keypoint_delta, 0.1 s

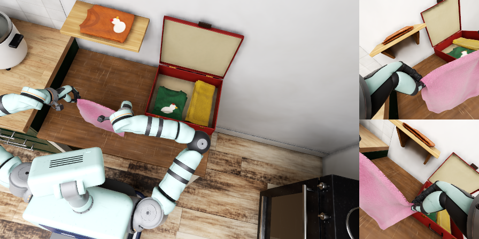R -124 945 413, -18 98 5, 23 0 97, 0, tips 13 33 105, 19 43 106, 4 38 104. L -324 945 461, 34 94 -7, -24 1 -97, 0, tips 15 -40 101, 18 -47 105, 4 -40 103. Base. Camera 2036, 11 92 38, 99 -12 0

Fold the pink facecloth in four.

R499518491497499500497499500t504534482i496476487m501492495 L498518491499501499499501499t502480489i498519491m500504498 B500500500
